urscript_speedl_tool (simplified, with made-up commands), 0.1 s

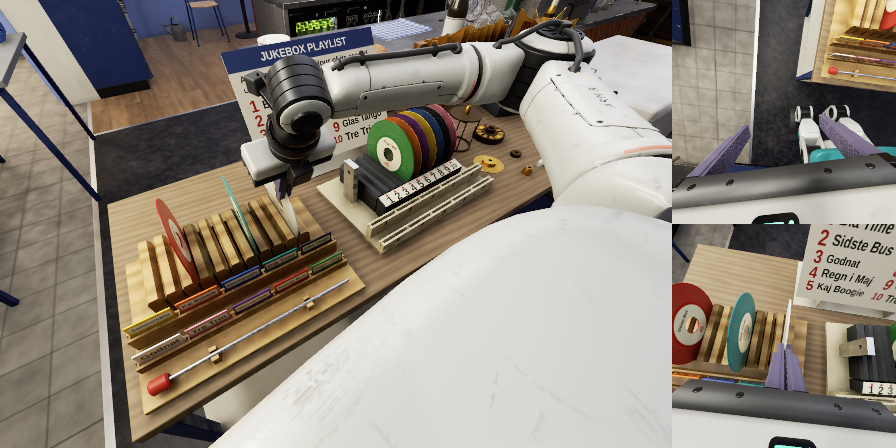R -103 358 402, -25 88 40, 85 0 53, 1. L -343 241 -109, 0 100 0, 68 0 74, 128. Base. Head -41 49. Camera 1303, 0 75 66, 100 0 0

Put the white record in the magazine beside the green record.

right: speedl(in_tool([0.005, 0.000, -0.008, 0.00, 0.00, 0.00]), a=5)
right: rq_move(255)
left: speedl(in_tool([0.000, 0.000, 0.000, 0.00, 0.00, 0.00]), a=5)
left: rq_move(0)
set_base([0.000, 0.000, 0.00])
set_head([0.00, 0.00])
